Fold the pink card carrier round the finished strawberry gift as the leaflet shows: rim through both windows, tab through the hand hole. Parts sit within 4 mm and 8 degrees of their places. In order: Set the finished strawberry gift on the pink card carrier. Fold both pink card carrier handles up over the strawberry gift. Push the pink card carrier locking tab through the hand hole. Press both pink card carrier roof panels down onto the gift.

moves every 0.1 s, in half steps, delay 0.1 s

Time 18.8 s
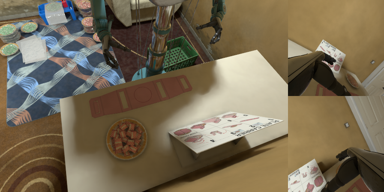C563 R480643375585528455456491411096t515488623i521606624m504606625e446583466 L591643422416518449448503586096t515512623i521394624m504394625e611596525

hold
B499497499
B496489495
B493478491
B489467486
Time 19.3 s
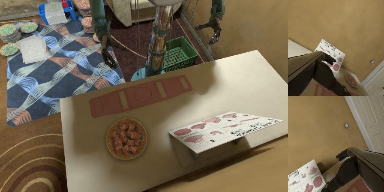C563 R477643375584528454455491411096t515488623i521606624m504606625e444583467 L588643421415518450449503586096t515512623i521394624m504394625e610596524

B486458483
B483450479
B481445477
B480441475
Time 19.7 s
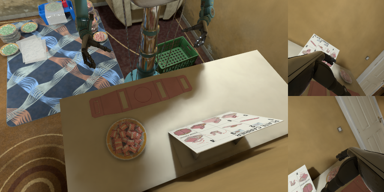C563 R451643374582528450450491414096t515488623i521606624m504606625e426583467 L564643414413518455454503589096t515512623i521394624m504394625e594596516

B479439474
B479439474
B480441475
B481445477
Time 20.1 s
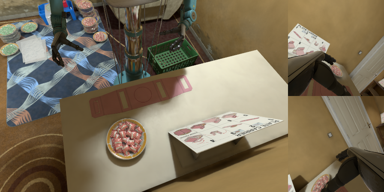C563 R415643376578528443443491418096t515488623i521606624m504606625e398583470 L531643406409518462461503592096t515512623i521394624m504394625e570596506

B483451479
B486458482
B489467486
B493477491
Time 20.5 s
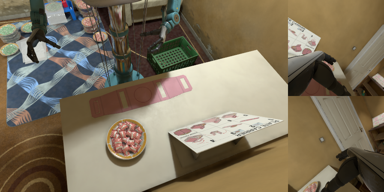C563 R388643379574528439439491422096t515488623i521606624m504606625e375583475 L506643402407518467467503594096t515512623i521394624m504394625e549596499

B496488495
hold
hold
hold
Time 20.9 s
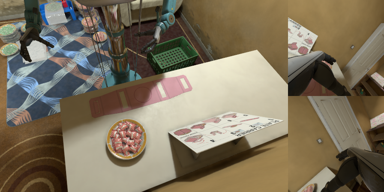C563 R382643380573528438438491422096t515488623i521606624m504606625e369583476 L500643402407518468468503595096t515512623i521394624m504394625e543596497

hold
hold
hold
hold
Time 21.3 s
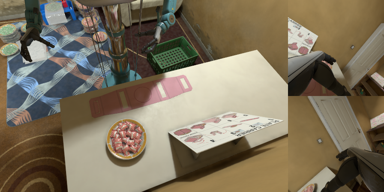C563 R382643380573528438437491422096t515488623i521606624m504606625e369583476 L501643402407518468468503595096t515512623i521394624m504394625e543596497

hold
R505496491502500499500t500505501i500495501m500494500 L502498492504498501500t500495501i500505501m500506500
R512492481507500498500t500511501i500489501m500489500 L503494482508494502500t500489501i500511501m500511500
R525486464514502496500t500511501i500488501m500488500 L506486466513490506500t500489501i500512501m500512500
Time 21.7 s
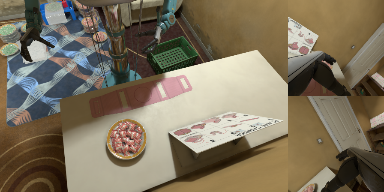C563 R383643379573528438437493422096t515491624i521602625m504603625e369583476 L501643401407518468467501594096t515509624i521398625m504397625e544596497

R536480448520502496500t500512500i500488500m500488500 L509480450519486508500t500488500i500512500m500512500
R545474432525502493500t500512500i500489500m500488500 L513476437524480509500t500488500i500511500m500512500
R552470424528504492500t500512500i500489500m500488500 L515472429528478510500t500488500i500511500m500512500
R555470420528504492500t500513500i500489500m500488500 L514470425530478511500t500487500i500511500m500512500
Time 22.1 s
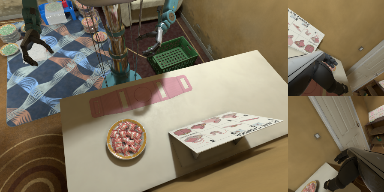C563 R391639367574534442436507423066t515506624i521587626m504588625e367583474 L503639389410518459457485589066t515494624i521413626m504413625e548596493

R555470420530502490500t500511500i500489500m500488500 L516470425530476511500t500489500i500511500m500512500
R555470420530502490500t500510500i500489500m500489500 L516470425531476509500t500490500i500511500m500511500e553474426
R555470420529504492500t500508500i500494500m500495500 L516470425531476509500t500492500i500506500m500505500
R553470420529504492500t500502500i500496500m500496500e501530406 L514472425531478509500t500498500i500504500m500504500
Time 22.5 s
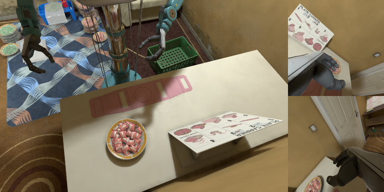C563 R403632350575541448436528429039t515519624i521573626m504573625e365588463 L507632373417521449445462575039t515481624i521427626m504427625e560591480

R553468420529502492500t500499500m500499500 L516472425530478511500t500501500m500501500e517480424
R553470420529502492500t500503499i500495499m500497499 L514470425530478511500t500497499i500504499m500503499e506482425
R555470420530502490500t500502500i500499500m500499500 L514470425531478509500t500498500i500501500m500501500e501480421
R555470420530502490500t500504500i500498500m500499500 L514468425531476509500t500496500i500502500m500501500e495478417
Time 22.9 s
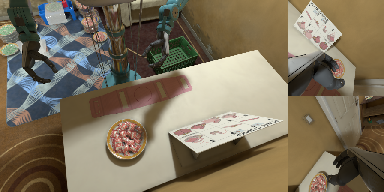C563 R415626333577546455436546438033t515522624i521569625m504571625e366593441 L510626356424526441438443554033t515478624i521430625m504429625e564587463

R555470420529502492500t500500501i500502500m500501500 L514468425530476511500t500500501i500498500m500499500e489476417
R555470420529502492500 L514468425528478510500e483474418
R556470418529502492500t500499500 L514470425528478510500t500501500e475470417
R556470418529504492500 L515468423530476511500
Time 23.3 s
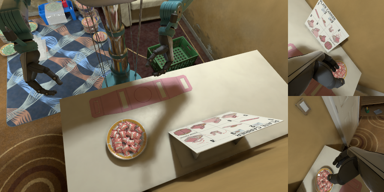C563 R427620317579550464439563452033t515523625i521570625m504571625e374594416 L513620340432534435436429530033t515477625i521429625m504429625e562582446

R555470420529504492500 L515468423531476509500
R555470420529502492500 L515468423531478509500
R555468420528502492500 L514470425530478511500
R549470427525502493500 L512472431526480510500e449436418
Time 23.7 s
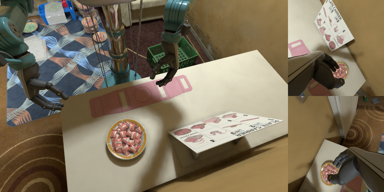C563 R438614300582551474442575468034t515522624i521571625m504571625e389586392 L517614324440544433440420502034t515478625i521429625m504429625e554574428

R542476437523502494500 L511474443523482507500e448434428
R530484457516504496500 L510480459515486505500e455448449
R518490476509502498500 L505488476510492503500e465468469
R507496492504502499500 L503496490e481486486
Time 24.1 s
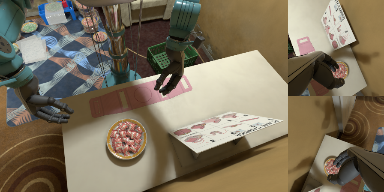C563 R446610288584551480445582481034t515522624i521571625m504571625e403571375 L519609313444550434446418483034t515478624i521429625m504429625e543561413

Le495496496
L500500500500498500500
hold
hold
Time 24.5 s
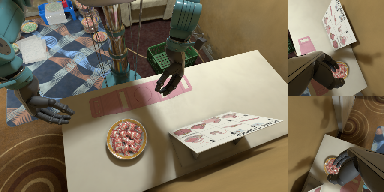C563 R447609288584551480446582482034t515522624i521571625m504571625e405568374 L519609312445551434446418482034t515478624i521429625m504429625e540559411

hold
R500504500 L500504500
R500512500e504512501 L500510500e496516501
R500520500e506524502 L500518500e493530502
R500526500e506532502 L500528500e493538502
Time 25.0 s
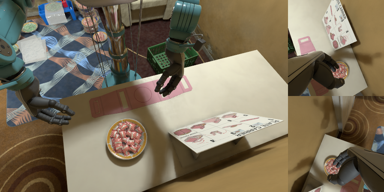C563 R447611288584551480446582482034t515522624i521571625m504571625e405569374 L519611312445551434446418481034t515478624i521429625m504429625e540560411

R501532498e504536499 L501534498e494542500
R500540500e504544501 L500540500e494550500
R500548500e504548501 L500546500e493552502
R500552500e506546502 L500552500e491552502
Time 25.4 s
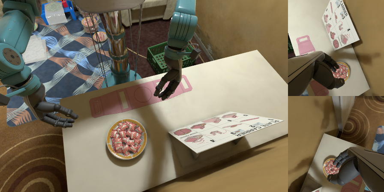C563 R447619288584551480446582482034t515522624i521571625m504571625e406577374 L519619312445551434446418481034t515478624i521429625m504429625e539570412

R500550500e506544502 L500552500e491550502
R500544500e504544501 L500544500e496546501
R500540500e502544501 L500540500e498546499
R500540500e502544499 L500540500e498546499
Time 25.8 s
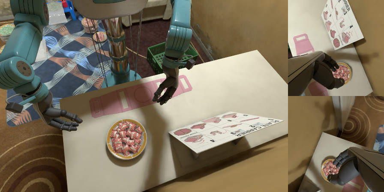C563 R447629288584551480446582482034t515522624i521571625m504571625e407587374 L519629312445551434446418482034t515478624i521429625m504429625e537580412

R500540500e502544499 L498538499e498546499
R501540498e502544499 L500540500e498546499
R500540500e501544498 L500542500e498548499
R500542500e502546501 L500544500e498548499
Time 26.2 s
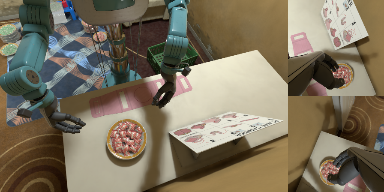C563 R447638288584551480446582482034t515522624i521571625m504571625e407596374 L519638312445551434446418481034t515478624i521429625m504429625e537590412

R500542500e502546501 L500542500e498548499
R500540500e502544499 L500540500e498548499
R500540500e501544498 L500538500e500546500
R500540500e501544498 L500540500e501546498
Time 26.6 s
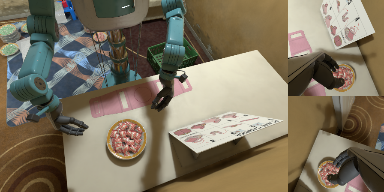C563 R447646288584551480446582482034t515522624i521571625m504571625e408606374 L519646312445551434446418481034t515478624i521429625m504429625e536600412

R500540500e502546499 L500540500e501546498
R500540500e502546499 L500540500e498548499
R500540500e502546499 L500540500e498548499
R500540500e501546498 L500542500e499548498
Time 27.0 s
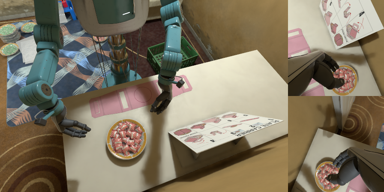C563 R447655288584551480446582482034t515522624i521571625m504571625e408615374 L519655312445551434446418481034t515478624i521429625m504429625e536610412

R500540500e501546498 L500540500e501548498
R500540500e501546498 L500538500e501548498
R500542500e502546499 L500542500e499548498
R500542500e502546499 L498542499e499548498
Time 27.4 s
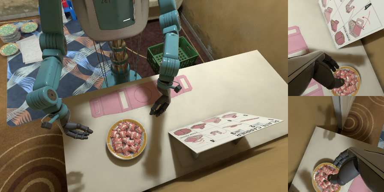C563 R447664288584551480446582482034t515522624i521571625m504571625e408625374 L519663312445551434446418481034t515478624i521429625m504429625e536621412

R500538500e502546499 L498538499e499548498
R500538500e502546499 L500538500e499548498
R502538501e502546499 L500538500e499548498
R502538501e502546499 L500538500e499548498
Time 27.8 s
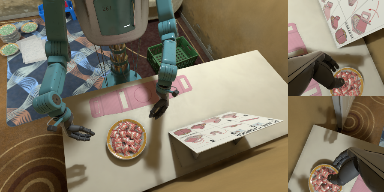C563 R447672288584551480445582482034t515522624i521571625m504571625e409635374 L519672312445551434446418481034t515478624i521429625m504429625e536631412

R500538500e503546497 L500538500e499548498
R500538500e503546497 L500538500e499550498
R500538500e503548497 L500538500e499550498
R500540500e503548497 L500540500e497552497
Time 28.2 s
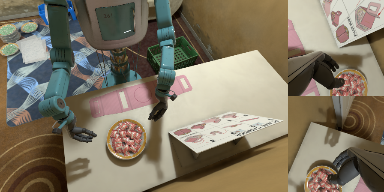C563 R447680288584551480446582482034t515522624i521571625m504571625e409645374 L519680312445551434446418482034t515478624i521429625m504429625e536641411

R500540500e503550497 L500540500e497552497
R500540500e505550497 L500540500e497554497
R500536500e505550497 L500536500e495554496
R500530500e505550497 L500530500e495552496
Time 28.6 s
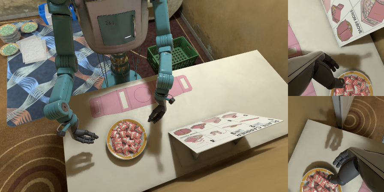C563 R447689288584551480445582482034t515522624i521571625m504571625e410656373 L519689312445551434446418481034t515478624i521429625m504429625e535653411

R498524499e506542495 L500522500e493546496
R500516500e505528497 L500516500e490530497
Re504512499 Le490514499
hold
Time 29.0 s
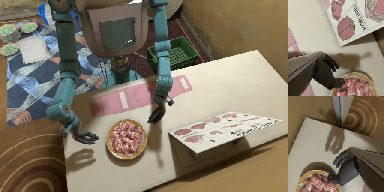C563 R447693288584551480445582482034t515522624i521571625m504571625e411665373 L519693312445551434446418481034t515478624i521429625m504429625e534662411

hold
hold
R500502500
hold
R502504499 L499504498
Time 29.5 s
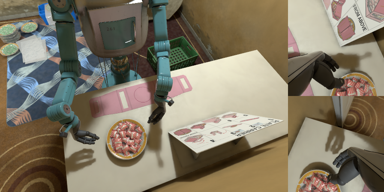C563 R447693288584551480446582482034t515522624i521571625m504571625e411665373 L519693312445551434446418482034t515478624i521429625m504429625e533662411

R506510495 L500510494
R515522490e496492493 L501522484e507486490
R524534484e495488488 L499536475e510476482
R529540481e500484485 L499542468e503468476
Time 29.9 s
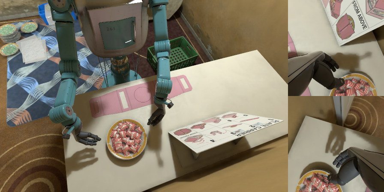C563 R449696286584551480445582482034t515522624i521571625m504571625e411664372 L519696310445551434446418482034t515478624i521429625m504429625e533661409

R532540482e508484486 L493540469e493464473
R534532491 L485530475e487466473
R535520500 L475520480e484470476
R536512506 L471512485e483472480
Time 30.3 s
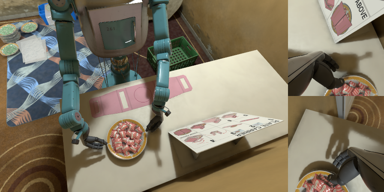C563 R456703284584551480446582482034t515522624i521571625m504571625e413661369 L516703304445551434446418482034t515478624i521429625m504429625e532654404

R535506510 L468506488e480474482
R528504510 L474504490e483478487
R519504508 L481504494e486486490
R510502503 L490502497m500500501e493492494
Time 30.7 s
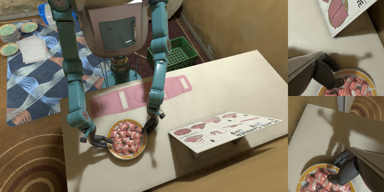C563 R463705285584551480446582482034t515522624i521571625m504571625e417661370 L510705301445551433446418482033t515478624i521429625m504430625e529648400

hold
L498502499
Lm500499500
Rt500501500 Lt500499500m499500500
Rt500506500i500496500m500496500 Lt500495500i500504500m500505500
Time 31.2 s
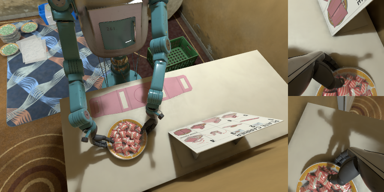C563 R463705286584551480446582482034t515522624i521571625m504571625e417661370 L509705301445551434446418481033t515477624i521429625m504430625e528647399

hold
Rt500505500i500496500m500496500 Lt500495500i500504500m500505500
Rt500505500i500496500m500496500 Lt500495500i500504500m500505500
Rt500504500i500496500m500496500 Lt500496500i500504500m500505500
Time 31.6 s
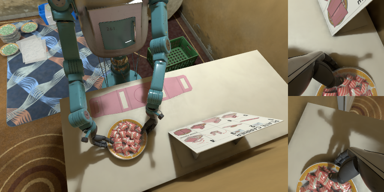C563 R463705285584551480446582482024t515528624i521567625m504567625e417661370 L509705301445551434446418481023t515472624i521433625m504435625e528647399

Rt500504500i500496500m500496500 Lt500496500i500504500m500505500
Rt500504500i500501500m500498500 Lt500501500i500504500m500505500
Rt500502500i500501500m500501500 Li500504501m500501500
Rt500505498i500496499m500498499 Li500504500
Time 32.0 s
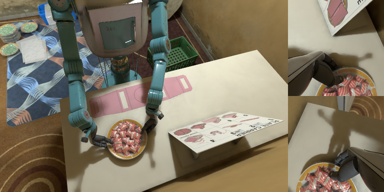C563 R463705285584551480446582482018t515532625i521565625m504565625e417661370 L509705301445551434446418481017t515471625i521438625m504440626e528647399

Rt501511497i500491498m500496499 Li500505500
Rt501515495i499488497m500493498 Li500507500
Rt501513495i499490497 Lt500495499i500503499m500502499
Rt501514495i499489497 Lt500490498i500505498m500504499
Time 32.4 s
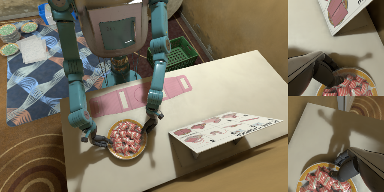C563 R463705285584551480446582482015t516534624i521563625m504564625e417661370 L510705301445551434446418481016t515472625i521442627m504440626e528647399

Rm500494498 Lt501485496i499508496m500505498
Rt500513496 Lt501485496i499510496m500505498
Lt501484496i499511496m500507498
R502498501 L500496500
R502492501 L500490500t501485495i499512496m501507497
R501480502 L501480502
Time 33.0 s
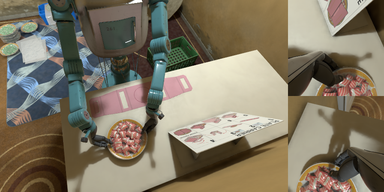C563 R463705285584551480446582482014t516535624i521563626m504564625e417661370 L510705301445551434446418481012t516468624i521441626m504441626e528648400

R502468507 L502470507e527508508
R506468521e489514509 L508468521e542522519
R513472539e476524518 L517470541e552538534
R522478561t499511496m501493497e461532526 L525480562e562554552
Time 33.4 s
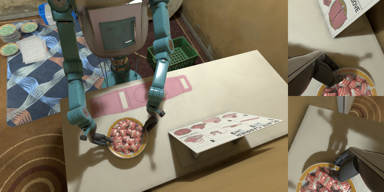C563 R464699287584551480446582482013t516535624i521563626m503564625e416663371 L510700303445551433446418482011t516468624i520441626m504441626e534650402

R529486579e457536533 L532490581e568556566
R533496593e468540543 L535498594e570554575
R534498596e483542549 L538498597t499487496i500512495e566544578
R534500598e495540553 L538500597e561536581
